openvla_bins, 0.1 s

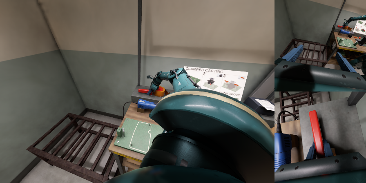R 105 11 868, -45 67 60, 21 -57 80, 22. L -591 238 107, 27 -16 95, 95 19 -24, 110. Base. Head -53 35. Camera 608, 0 -82 -58

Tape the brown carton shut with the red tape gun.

128 128 128 128 128 129 0 128 128 128 128 128 128 255 128 128 128 128 128
